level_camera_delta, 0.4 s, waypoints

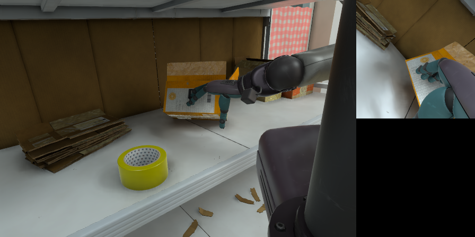R 69 214 598, -33 86 38, -73 -49 47, 96, tips 15 -12 123, 21 106 124, 4 103 126, -13 105 122, -28 104 102. Camera 290, -2 35 94, 100 6 0

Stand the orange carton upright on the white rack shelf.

R484518431510498489500t500500500i500499501m500502499r500502499
